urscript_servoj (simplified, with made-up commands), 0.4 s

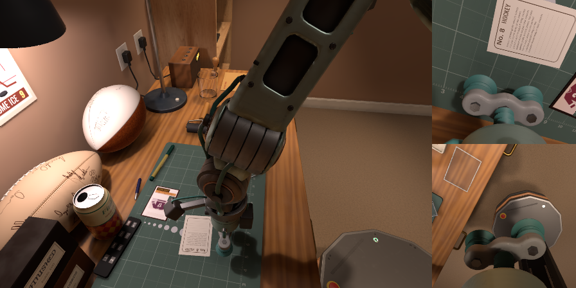R joints 140 -11 59 74 64 -58 -5, 502 60 298, 0 0 -100, 0 -100 0, 40. L joints 132 15 -47 117 -27 -17 14, 365 521 42, 0 -1 -100, 75 -66 0, 40. Torso joints 559. Camera 194 663 490, 60 -43 -67, -59 -80 -1
right: servoj([2.4410, -0.1863, 1.0366, 1.2971, 1.1237, -1.0069, -0.0930])
right: rq_move(0)
left: servoj([2.2959, 0.2585, -0.8280, 2.0471, -0.4758, -0.2882, 0.2390])
left: rq_move(0)
set_torso([0.559])

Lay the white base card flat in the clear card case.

right: servoj([2.4410, -0.1872, 1.0360, 1.2961, 1.1237, -1.0075, -0.0933])
left: servoj([2.2693, 0.2872, -0.7995, 1.9137, -0.4729, -0.3692, 0.2910])
